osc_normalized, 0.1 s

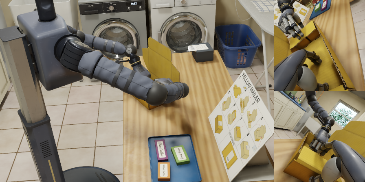R 498 -110 74, 2 51 -86, 3 86 51, 69, tips 15 2 124, 24 85 125, 6 86 125, -10 40 66, -21 39 60. L 493 52 17, 0 -1 -100, -7 100 -1, 59, tips 15 -9 124, 24 -83 125, 7 -84 125, -10 -40 65, -21 -39 59. Base. Camera -311 -1394 1084, 40 74 -55, 86 -51 -7

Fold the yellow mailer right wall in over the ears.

[-0.002, -0.001, -0.009, -0.040, 0.003, -0.001, -0.31, 0.000, 0.000, 0.000, 0.000, -0.011, 0.000, 0.000, -0.012, 0.000, 0.000, 0.000, 0.000, 0.000, 0.000, 0.000, 0.000, 0.000, 0.000, 0.000, 0.000, 0.000, -0.21, 0.000, 0.000, 0.000, 0.000, 0.000, 0.000, 0.000, 0.000, 0.000, 0.000, 0.000, 0.000, 0.000, 0.000, 0.000, 0.000, 0.000, 0.000]
